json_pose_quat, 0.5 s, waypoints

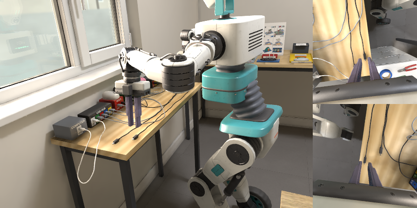R 354 -167 65, 3 -12 -99, 98 21 0, 22. L 233 457 64, -2 12 -99, -98 -19 0, 22. Base. Camera -408 1071 471, 60 -71 -36, -78 -62 -9
{"right": {"position": [0.354, -0.167, 0.065], "rotation": [0.046, 0.626, 0.778, -0.037], "gripper": 0.022}, "left": {"position": [0.233, 0.457, 0.064], "rotation": [0.038, -0.770, 0.636, 0.046], "gripper": 0.022}, "base": [0.000, 0.000, 0.000]}

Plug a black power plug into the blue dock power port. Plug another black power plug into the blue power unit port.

{"right": {"position": [0.354, -0.166, 0.015], "rotation": [0.048, 0.631, 0.773, -0.039], "gripper": 0.019}, "left": {"position": [0.233, 0.457, 0.015], "rotation": [0.037, -0.769, 0.636, 0.048], "gripper": 0.019}}
